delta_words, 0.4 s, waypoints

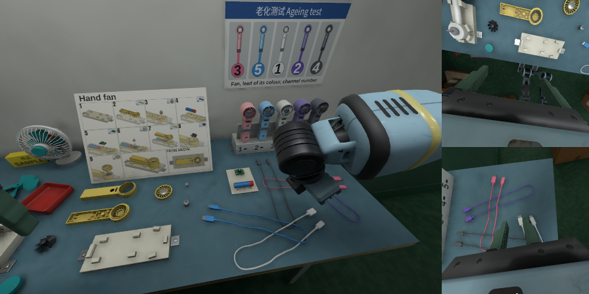R 242 341 261, 55 81 21, 34 1 -94, 30. L -321 215 102, 0 100 0, 99 0 10, 110. Base. Camera 451, 0 61 79, 100 0 0

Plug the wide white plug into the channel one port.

R right 18 down 82 near 1 ccw 5 tipright 1 L right 0 B500500500
